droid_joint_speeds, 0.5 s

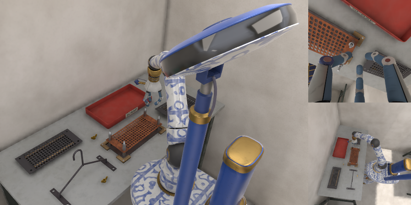R joints 39 38 2 85 0 57 53, 479 -317 131, 0 2 -100, 0 -100 -2, 36, tips 0 -30 147, 21 12 147, -21 12 147. Torso joints 526. Base. Camera -325 688 1130, 49 -62 -61, -75 -66 7

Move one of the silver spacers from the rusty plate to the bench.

[-0.15, -0.03, -0.02, 0.15, -0.03, -0.14, 0.16, 0.79, 0.000, 0.004, 0.000, 0.000, 0.001, 0.000, 0.002, -0.003, 0.000, 0.000, 0.000, 0.000, 0.000]
